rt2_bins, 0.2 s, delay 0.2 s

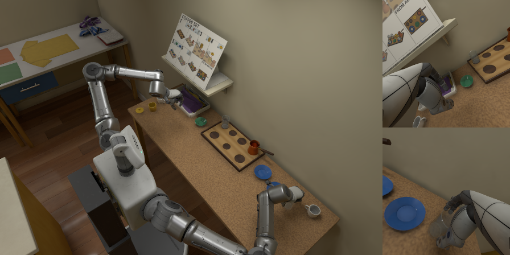R 682 -450 67, 10 -2 -99, 97 -21 10, 69, tips 12 8 134, 26 94 136, 7 93 135, -11 44 71. L 552 344 214, 8 1 -100, -99 -9 -8, 13, tips 15 -30 134, 16 -72 136, 7 -47 80, -11 -44 72. Base. Camera -116 -690 1360, 40 54 -74, 79 -61 -1

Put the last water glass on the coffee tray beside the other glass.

0 128 128 128 128 128 128 106 129 130 128 128 126 128 128 125 128 128 128 128 128 128 128 128 128 128 223 128 128 128 128 128 128 128 128 128 128 128 128 128 128 128
